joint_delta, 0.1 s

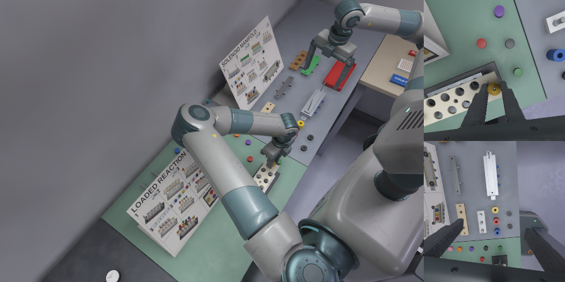R joints 102 81 -82 129 -76 104 -36, 404 -433 323, 0 0 -100, -100 8 0, 128. L joints 95 -9 -114 114 -96 65 -62, 355 -131 91, 0 0 -100, -9 -100 0, 26. Torso joints 808. Base. Camera 153 405 1095, 38 -37 -85, -71 -70 -1

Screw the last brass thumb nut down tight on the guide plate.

L516492487499510478112474 B500500500
